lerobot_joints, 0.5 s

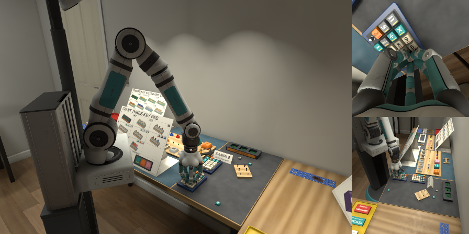R joints 6 17 136 0 27 137, 418 -37 42, 0 0 -100, -80 -60 0, 14, tips 0 -15 147, 14 -4 147, 9 13 146, -9 12 147, -14 -4 147. Torso joints 667. Base. Camera 135 -813 644, 26 90 -34, 96 -28 -2
{"j1.pos": 6.1, "j2.pos": 17.4, "j3.pos": 135.8, "j4.pos": 0.2, "j5.pos": 27.0, "j6.pos": 137.0, "grip.pos": 9, "thumb_x.pos": 0.0, "thumb_y.pos": -14.9, "thumb_z.pos": 146.7, "index_x.pos": 13.6, "index_y.pos": -4.3, "index_z.pos": 146.7, "middle_x.pos": 8.9, "middle_y.pos": 12.6, "middle_z.pos": 146.4, "ring_x.pos": -8.8, "ring_y.pos": 12.0, "ring_z.pos": 146.8, "little_x.pos": -13.6, "little_y.pos": -4.0, "little_z.pos": 146.6, "t1.pos": 667.0, "forward.pos": 0.0, "left.pos": 0.0, "turn_left.pos": 0.0}

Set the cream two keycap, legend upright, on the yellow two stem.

{"j1.pos": 6.1, "j2.pos": 17.5, "j3.pos": 135.8, "j4.pos": 0.2, "j5.pos": 26.9, "j6.pos": 137.0, "grip.pos": 15, "thumb_x.pos": 0.0, "thumb_y.pos": -21.7, "thumb_z.pos": 146.5, "index_x.pos": 20.2, "index_y.pos": -6.3, "index_z.pos": 146.2, "middle_x.pos": 12.4, "middle_y.pos": 17.4, "middle_z.pos": 146.4, "ring_x.pos": -13.1, "ring_y.pos": 17.4, "ring_z.pos": 146.5, "little_x.pos": -21.2, "little_y.pos": -6.1, "little_z.pos": 146.3, "t1.pos": 667.0, "forward.pos": 0.1, "left.pos": 0.1, "turn_left.pos": 0.0}
